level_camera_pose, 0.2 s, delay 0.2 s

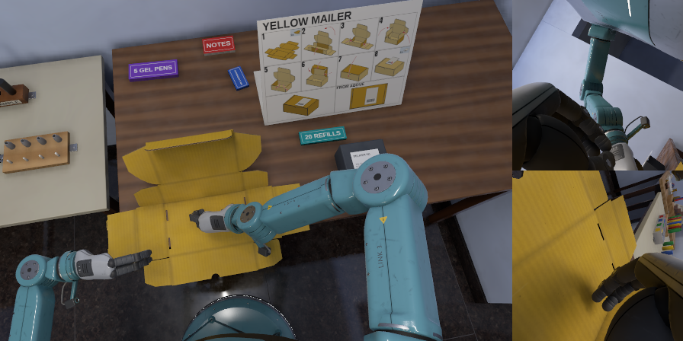R -93 924 212, -3 88 48, -98 7 -18, 64, tips 15 7 124, 21 86 125, 4 86 125. L -240 824 87, 81 49 31, -55 82 13, 3, tips 16 -41 121, 20 -56 123, 4 -61 123. Base. Camera 1736, 1 94 34, 100 -1 0
R477731303497588548402507482064t500500500i500500500m500500500 L440706272581549531445582513003t500500500i500500500m500500500 B500500500

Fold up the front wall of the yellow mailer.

R476731306495597524401499483065m500499500 L440714260590538520468591473022t499513504i501491503m500496502
